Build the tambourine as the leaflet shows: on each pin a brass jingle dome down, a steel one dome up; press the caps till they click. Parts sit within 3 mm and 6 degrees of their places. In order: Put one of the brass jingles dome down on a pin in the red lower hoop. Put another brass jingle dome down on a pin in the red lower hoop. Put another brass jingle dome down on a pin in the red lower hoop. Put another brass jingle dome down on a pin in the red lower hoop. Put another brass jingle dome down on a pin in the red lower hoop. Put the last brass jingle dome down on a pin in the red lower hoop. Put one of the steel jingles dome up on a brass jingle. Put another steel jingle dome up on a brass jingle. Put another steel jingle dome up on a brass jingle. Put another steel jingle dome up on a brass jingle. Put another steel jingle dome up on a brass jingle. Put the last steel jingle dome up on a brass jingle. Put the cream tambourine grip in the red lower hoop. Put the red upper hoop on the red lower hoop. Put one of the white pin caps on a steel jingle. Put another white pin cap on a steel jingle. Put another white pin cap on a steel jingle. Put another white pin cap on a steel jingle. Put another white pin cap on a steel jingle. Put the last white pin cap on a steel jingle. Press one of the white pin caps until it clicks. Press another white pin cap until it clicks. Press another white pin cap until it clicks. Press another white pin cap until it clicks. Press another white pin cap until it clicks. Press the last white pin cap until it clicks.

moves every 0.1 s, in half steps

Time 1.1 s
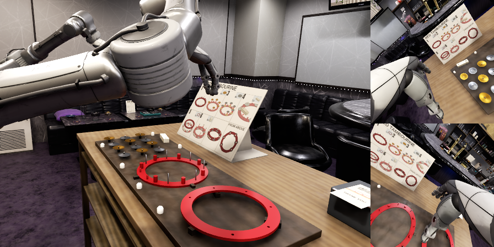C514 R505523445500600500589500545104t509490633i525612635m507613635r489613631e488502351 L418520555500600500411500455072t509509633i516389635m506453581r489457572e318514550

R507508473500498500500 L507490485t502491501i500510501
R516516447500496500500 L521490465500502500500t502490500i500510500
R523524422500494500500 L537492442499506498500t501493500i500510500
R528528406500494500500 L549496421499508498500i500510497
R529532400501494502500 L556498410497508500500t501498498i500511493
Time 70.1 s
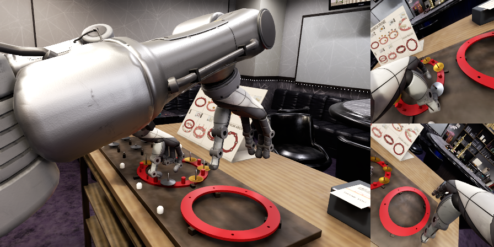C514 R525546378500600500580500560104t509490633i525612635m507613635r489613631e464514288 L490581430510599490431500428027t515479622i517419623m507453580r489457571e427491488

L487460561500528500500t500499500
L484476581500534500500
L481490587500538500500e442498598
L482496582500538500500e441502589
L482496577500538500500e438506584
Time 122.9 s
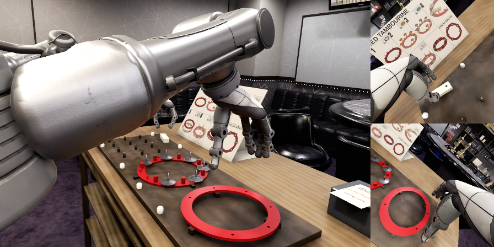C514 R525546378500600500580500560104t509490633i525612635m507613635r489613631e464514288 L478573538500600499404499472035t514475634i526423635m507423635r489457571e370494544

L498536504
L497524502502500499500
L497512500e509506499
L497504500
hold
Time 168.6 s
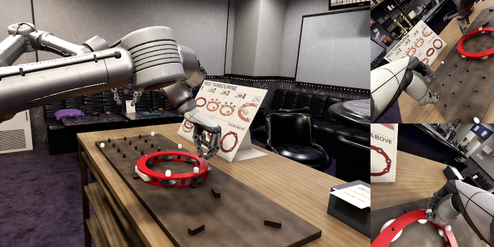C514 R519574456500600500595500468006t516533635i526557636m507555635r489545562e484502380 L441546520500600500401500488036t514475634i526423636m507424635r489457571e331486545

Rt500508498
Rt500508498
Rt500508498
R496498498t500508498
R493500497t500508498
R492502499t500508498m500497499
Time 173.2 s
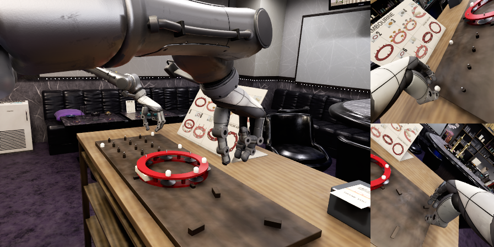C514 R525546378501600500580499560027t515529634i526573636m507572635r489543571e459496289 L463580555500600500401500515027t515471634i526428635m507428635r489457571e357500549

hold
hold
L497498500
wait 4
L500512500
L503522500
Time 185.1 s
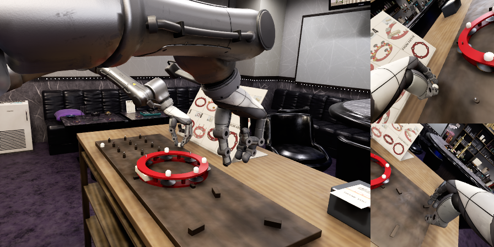C514 R526546377500600500580500560027t515529634i526573636m507572635r489543571e458496289 L497582513500600500401500515006t516463635i526439636m507441636r489456567e390500537

L502446482t501491497r500500497
L505448469e512470482
L511458450t501490497r500499497
L517470431
L521484416
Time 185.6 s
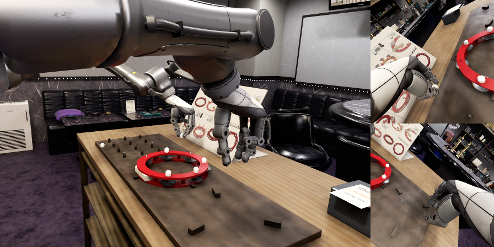C514 R525546377500600500580500560027t515529634i526573636m507572635r489543571e458496289 L499571503500600500401500514006t516463635i526440636m506442635r489456563e393494533

L523494409t501490497r500499499
L525498408t501490497e553496457
L524502414t500490497
L518504426t500490498
L512510442t500490498
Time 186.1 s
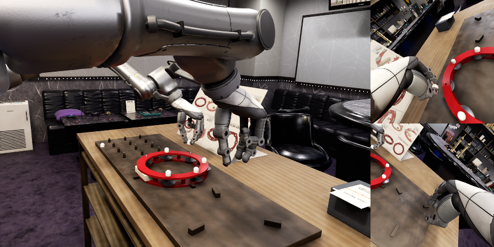C514 R525546377500600500580500560027t515529634i526573636m507572635r489543571e458496289 L505571482500600500401500514006t516463635i526440636m506442635r489455562e405493523

L508514463t500490498
L503518480t500490497m500504498
L500512493t500490497
Lt500490497
Lt500490497
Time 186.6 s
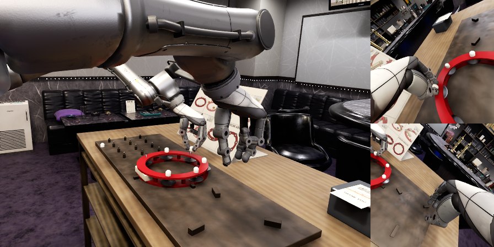C514 R525546377500600500580500560027t515529634i526573636m507572635r489543571e458496289 L507574475500600500401500514006t516463635i526440636m506442635r489455562e408496521

Lt500490497
Lt500490497
Lt500490497
Lt500490497
Lt500490497i498506498
L496498501t500490497
Lt500490497
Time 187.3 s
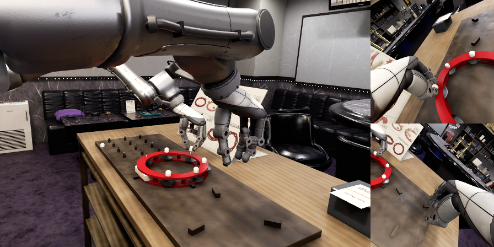C514 R525546377500600500580500560027t515529634i526573636m507572635r489543571e458496289 L507574475500600500401500515006t516463635i526440636m506442635r489455562e408496521

Lt500490497
Lt500490497
L497498502t500490497
L492500503t500490497
L491502504t499490498
L494504502t499490498
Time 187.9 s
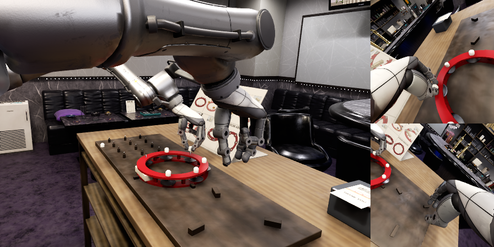C514 R525546377500600500580500560027t515529634i526573636m507572635r489543571e458496289 L507574475500600500401500515006t516463635i526440636m506442635r489455562e407496522

L497506502t499490498
L497508500t499490497
L497508500t499490497
L497506500t499490497
Lt499490497
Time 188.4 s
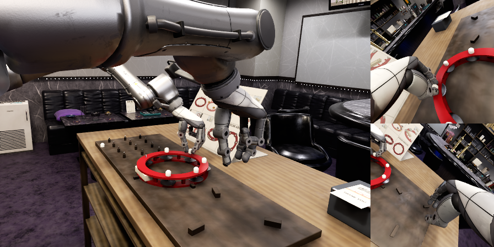C514 R525546377500600500580500560027t515529634i526573636m507572635r489543571e458496289 L507577475500600500401500514006t516463635i526440636m506442635r489455562e408498522

L497500502t499490497
Lt499490497
Lt499490497
Lt499490497
Rt500499500i500501500m500499500 Lt499490497
Rt498491502i498511502m499492496 Lt499490497
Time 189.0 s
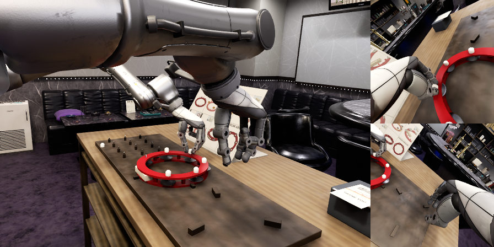C514 R525546377500600500580500560027t515529634i526573636m507572635r489543571e458496289 L507577475500600500401500515006t516463635i526440636m506442635r489455562e408498522

Rt496477502i497526502m498480476 Lt498491497
Rt495469500i494531500m499478459 Lt498491497
Rt496470497i495528497m501486456 Lt498491498
Ri493515496m501495470 L497498500t498490498
Rm500498488 Lt498490498
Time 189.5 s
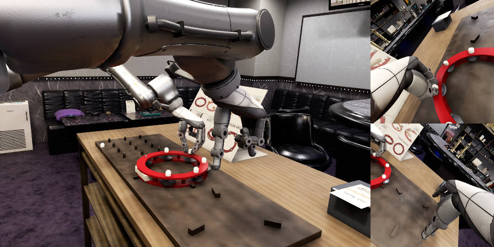C514 R525546377500600500580500560070t509493634i519609636m506548586r489543571e458496289 L507577475500600500401500514006t516463635i526441636m506442635r489455562e408498522

Ri497503499m501499494 Lt498490497m500503499
Lt498490497
Rt501505500i500497500m500500498 Lt499495498i499503499m500502499
Rt501506501i500495501 Lt500501500i500501500m500501500
Rt501506501i500492501 Li500499500m500500499
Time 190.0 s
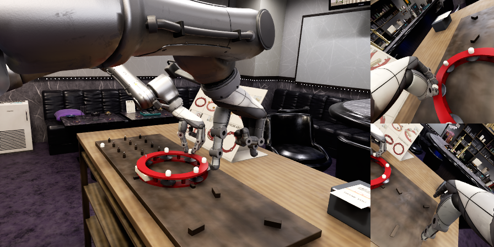C514 R525546377500600500580500560066t509495634i516607635m507547580r489543571e458496289 L507577475500600500401500514007t516464635i526440636m507442636r489455562e408498522

Rt501505500i500494500 Lm500499500
Ri500495500 Lt500501500i500499500m500498500
Ri500496500 Li500498500m500498500
Rt501504500i500495500 Lt499505500i500495500m500494500
Rt501505500i500495500 Lt499505499i500492499m500490499r500501504
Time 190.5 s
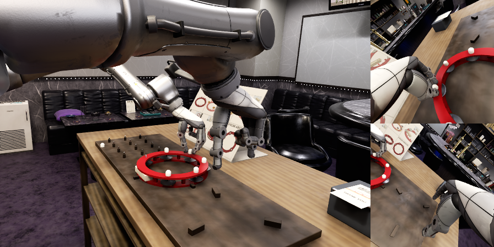C514 R525546377500600500580500560058t510500634i516600636m506547581r489543571e458496289 L507577475500600500401500514011t516466635i526438636m507440636r489455562e408498522

Rt501505500i500496500 L496492501t499506499i500490500m500489500r500501506
Rt501505500i500495500 L496478501t500503499m500492500r500502507
Rt501505500i500495500 L488468504r500501505
Rt501505500i500495500 L473468510500502500500e479472508
Rt501505500i500495500 L447474519500506500500t500499500r500500502
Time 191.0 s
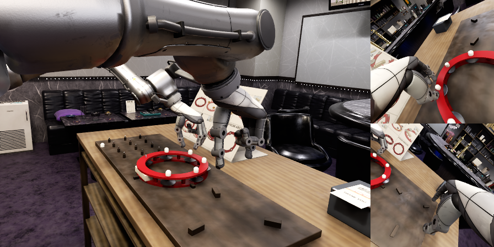C514 R526546377500600500580500560045t512508634i516591635m506547581r489543571e458496289 L504572476500600500401500515028t515472634i526428636m507428635r489457570e405494523

Rt501504500i500495500 L422482532500510500500
Rt501504500i500495500 L404492537500512500500
Rt501504500i500495500 L396498540498512501500
Ri500495500 L395500539500514503500
Rt501503500i500495500 L395500539500516503500e413486540
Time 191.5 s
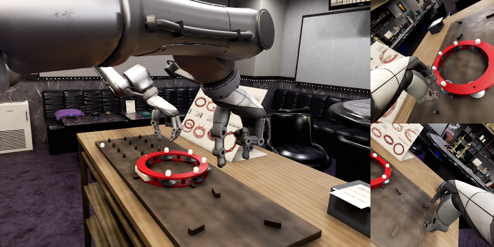C514 R525546377500600500580500560035t513514634i516584636m506547580r489543571e458496289 L481570485501600500403501525027t515471634i526428636m507428635r489457571e385491537

Ri500495500 L396500538500516503500e410484535
Rt501502500i500495500 L395500539498516501500e406488531
Rt501503500i500495500 L395500539500516503500
Rt501504501i500495500 L396500540500516503500
Ri500495500 L396500540500516503500
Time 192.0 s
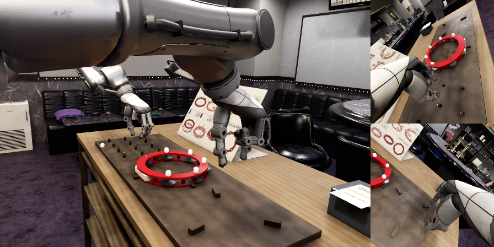C514 R525546377500600500580500560028t513518634i517577636m506547580r489543571e458496289 L455570495501600500408501538027t515471634i526428636m507428635r489457571e358488545

Rt501504500i500495500 L395500539500516503500
Rt501505500i500495500 L395502539500516503500
Rt501506500i500494500 L396502538501516502500
Ri500494500 L402510536501514502500
Rt501505500i500494500 L411526534500510503500
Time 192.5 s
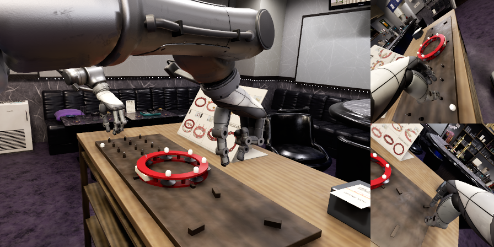C514 R525546377500600500580500560017t514525634i517569636m506547580r489543571e459496289 L429570505501600501414501550027t515471634i526428636m507428635r489457571e329490546

Rt501505500i500494500 L433538526500508503500
Rt501505500i500494500 L459544515500508503500
Rt501505500i501494500 L482540506
Rt501505500i501494500 L494528502
Rt501505500i501494500 L497514500
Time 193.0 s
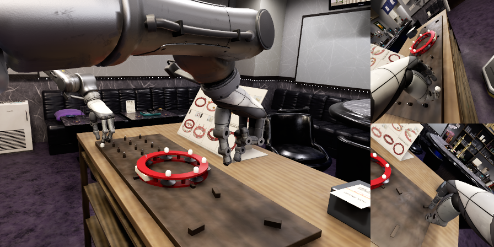C514 R525546377500600500580500560005t516532634i518560636m506547580r489543571e459496289 L419580509500600500416500555027t515471634i526428636m507428635r489457571e322495546

Rt501505500i500495499
Rt501505500i500496499
Rt501505500
Rt501505500
Rt501505500
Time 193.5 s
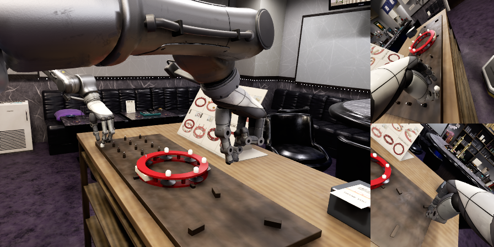C514 R525546377500600500580500560000t517540634i518555635m506547580r489543571e459496289 L419581508500600500416500555027t515471634i526428636m507428635r489457571e322495547

Rt501505500
Rt501505500 L499498498
Rt501504499i501496499m500500499r500500499
Rt501505498i501494498m500500497r500500497
Ri501494498m500500496
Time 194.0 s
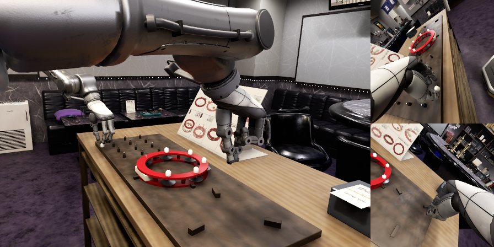C514 R525546377500600500580500560000t517543635i518555636m506547579r489543570e459496289 L419581508500600500416500555027t515471634i526428636m507428635r489457571e322495547

Rr500500497
Rm500500497r500501497 L499502498
Rm500500497 L500512500
Rr500501498 L501522502e520498503
Ri501496499 L500522500
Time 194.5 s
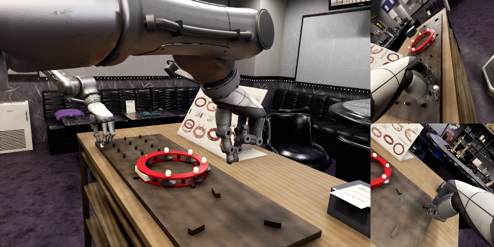C514 R525546377500600500580500560000t517543634i518555635m506547574r489544566e459496289 L419583509500600500416500555027t515471634i526428636m507428635r489457571e324495547

L499516498
hold
Rt501504499
hold
hold
Ri500497499 L498500501t501496500i500505500m500503500
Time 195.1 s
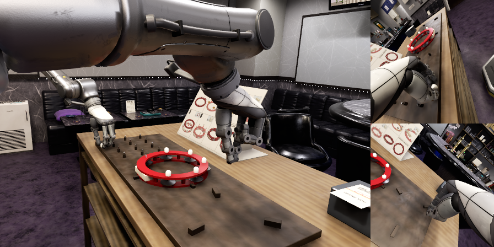C514 R525546377500600500580500560000t517542635i519555636m506547574r489545566e459496289 L420585508500600500416500555027t515471634i526428636m507428635r489457571e325495547

Rt501504498 L500500503t501495500i500506500m500505500
Lt501495500i499507500m500505500
Lt501496500i499508499m500505500
Lt501496500i499508499m500505500
Lt501496500i500508499m500505500
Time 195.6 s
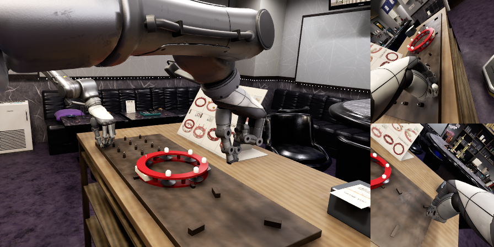C514 R525546377500600500580500560000t517541634i518554635m506547574r489545566e459496289 L420585509500600500416500555012t516464634i526436636m507436635r489457571e325495547

Lt501496500i500506500m500505500
Ri501498499 Lt501495500i500506500m500505500
Rt501504499 Lt500500499i499500500m500505500
Ri501499499 Lt500496499i499503499m500501499
Lt501492497i499505498m500502498r500500498
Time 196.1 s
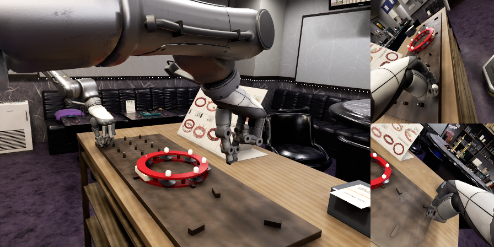C514 R525546377500600500580500560000t517540634i519553635m506547574r489545566e459496289 L420585509500600500416500555008t516464635i526439636m507440636r489457571e325495547

Ri500501500 Lt501490497r500500497
Lt501491498m500503499r500500497
Rt501504498 Lt501492498r500500497
Lt501493498r500500497
Lt501492498r500500497
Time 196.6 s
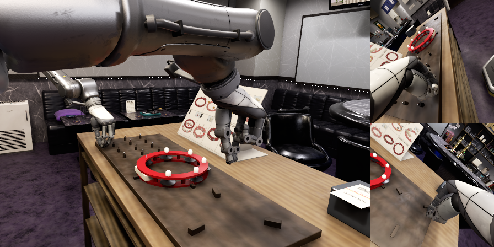C514 R525546377500600500580500560000t517540634i519553635m506547574r489545566e459496289 L420585509500600500416500555007t516462634i526439636m507439636r489457566e325495547

L497498500
L497492500t501492498m500503498r500499497
L499480498
L500462497
L504450492t501492498i498506498r500499498
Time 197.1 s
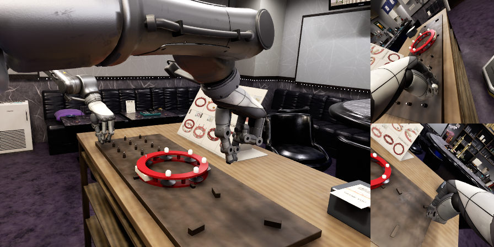C514 R525546377500600500580500560000t517540634i519552635m506547574r489545566e459496289 L420580509500600500416500555006t516462634i526439636m507439635r489456563e323494547

L514446482
Ri500502500 L527450473
L545464460
Rt501504499i500502500 L560476447e584474501
Ri500502500 L570488437e605474498
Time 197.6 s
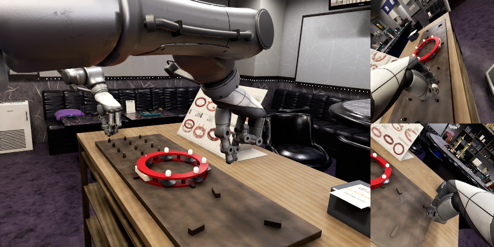C514 R525546377500600500580500560000t517540634i519552635m506547574r489545566e459496289 L431570499500600500416499555007t516462635i526440636m507440635r489455562e333489546

Ri500502500 L576494431
Ri500502500 L578498427
Ri500502500 L578500427
Ri500502500 L577500430
Ri500502500 L577500430e609504473
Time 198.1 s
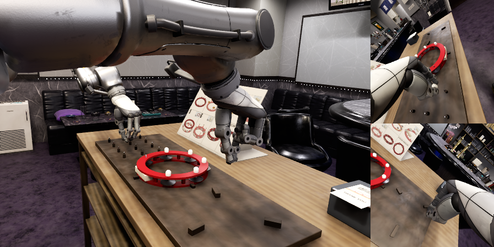C514 R525546377500600500580500560000t517540634i520552635m506547574r489545566e459496289 L452570480499600501416499555006t516462635i526440636m507440635r489455562e362487543

Ri500502500 L576500431e604506470
Ri500502500 L573500433e597510467
L562504443e582514470
L548510458e564518476
L530516473e544522486
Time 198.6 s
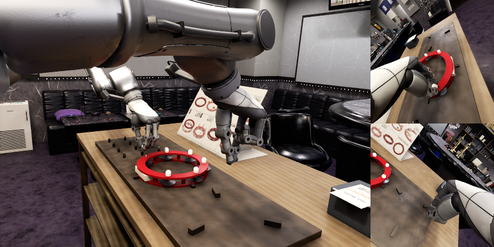C514 R526546377500600500580500560000t517540634i520552635m506547574r489545566e459496289 L468572466499600501416499555006t516462635i526440636m507440635r489455562e385488535

L515520487e528522495
Rt501503499 L505514496t500492498m500502500r500499500
L500504500t500492498
Lt500492497
Ri500503500 Lt500492497i499505498
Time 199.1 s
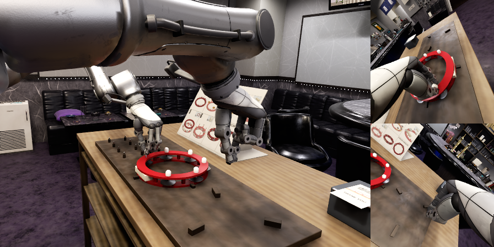C514 R525546377500600500580500560000t517540634i520552635m506547574r489545566e459495289 L470574464500600500416500555007t516462634i526440636m507439636r489454562e389491534

Lt500492497
Lt500492498
Lt500492498
Ri500502500 L495498504t500492498
Lt500492498
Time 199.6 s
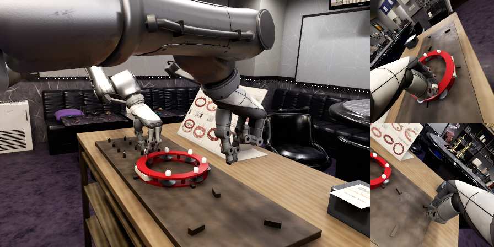C514 R525546377500600500580500560000t517540634i520553635m506547574r489545566e459495289 L470574465500600500416500555007t516462634i526439636m507439636r489454562e388491535

Lt500492498
L497500500t500492498
Lt500492498
Lt500492498
L494500502t500492498
L491502501t500492497m499503498
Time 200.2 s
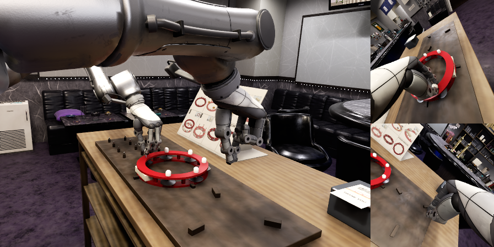C514 R525546377500600500580500560000t517540634i520552635m506547574r489545566e459495289 L470575465500600500416500555007t516462635i526439636m507439636r489454562e388491535

L494504502t500492497
L498506501t500492498
L498506501t500493498m500502499
L497506500t500492498
L497506500t500492498
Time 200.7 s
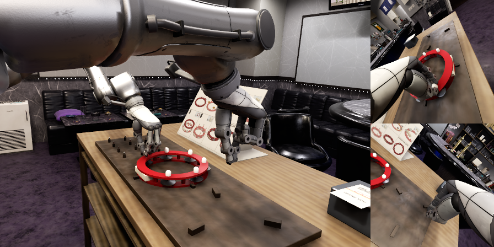C514 R525546377500600500580500560000t517540634i520552635m506547574r489545566e459495289 L469576465500600500416500555006t516462634i526440636m506440635r489454562e388492535

L497506500t500492498
Lt500492498
Lt500492498
Lt500492498
Lt500492498
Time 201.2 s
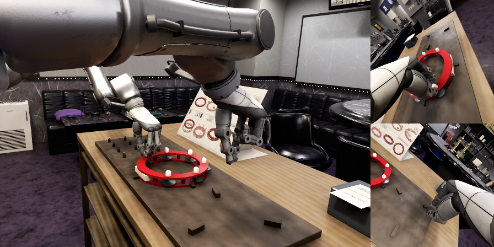C514 R525546377500600500580500560000t517540634i520552635m506547574r489545566e459495289 L469577465500600500416500555006t516462635i526440636m506440635r489454562e388493536

R494494505 Lt500496499i500503499m500501500
R491490511 Lt500500499i500501500m500501500
R478490528500504500500 Lt500501500i500499500m500499500
R463494548500508500500 L497498502
R449496569500512500500 Lt500501500i500498500m500498500
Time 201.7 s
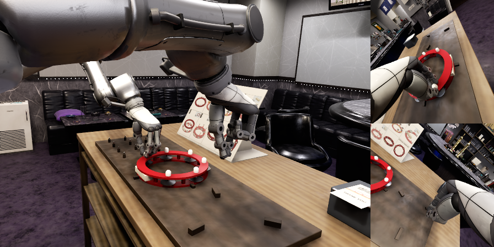C514 R522545383500600500582500557000t517540634i520552635m506547574r489545566e460495291 L469577465500600500416500555009t516464635i526438636m506439635r489454562e388493536

R442496584500516500500 Lm500498500
R437496590500520500500 Lt499504500i500494500m500495500
R437496590500522500500e543472577 Lt499507500i499491500m500492500r500502505
R435498588498522501500e544468589 L497490500i499491500m500492500r500502507
R435498588498522501500e544470599 L497474500m500494500r500502507
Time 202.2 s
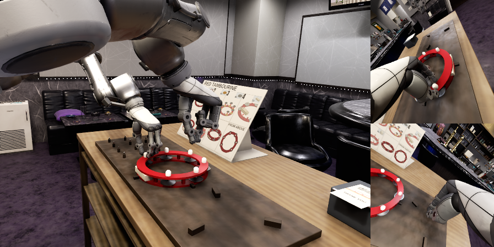C514 R507545405500600500591500542000t517540634i520552635m506547574r489545566e470489307 L469577465500600500416500555023t515470635i526429636m506431635r490456566e388493535

R437502587500522500500e542474606 L493456510500496500500r500501505
R439508583500522500500 L483440527500490500500i500500499
R447528573500522500500 L470434551500482500500r500500502
R454556560500520500500 L460438571500474500500
R469580542499520498500 L455446584500470500500e410474523
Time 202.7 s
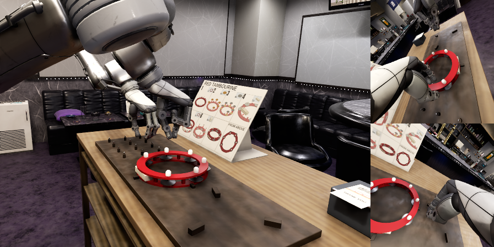C514 R493551425500600500597500524000t517540634i520552635m506547574r489545566e479485333 L464563475500600500410500544027t515471634i525428635m506428635r490456571e375484538

R480592527500518500500 L454452590500468500500e406480521
R489584513500514500500 L452460591501466502500e407488518
R494566505500510500500 L452462591501466502500e410496515
R497544500 L451464592501466502500e413500513
R499528498 L450466595501464502500e415504509
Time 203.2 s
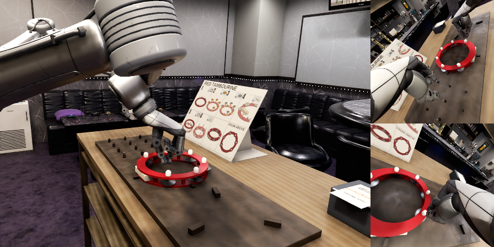C514 R490571429500600500599500512000t517540634i520552635m506547574r489545565e484492345 L452552499500600499401501516027t515471634i525428635m506428635r489456571e349481543

R497514500502502499500 L452470591501466502500e423508506
L455474584501468502500e434510503
R499498498500500500500 L464478570503474500500e450508502
L475484550503482500500
Rt501504499 L484490529501488502500
